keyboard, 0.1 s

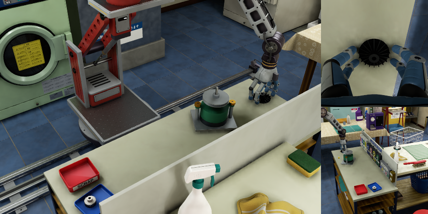R 447 896 1241, 0 100 0, 82 0 57, 82, tips 19 -49 146, 18 49 146, -18 49 147, -18 -49 147. Base. Camera 911, 0 61 79, 100 0 0

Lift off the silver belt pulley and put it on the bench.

> r2
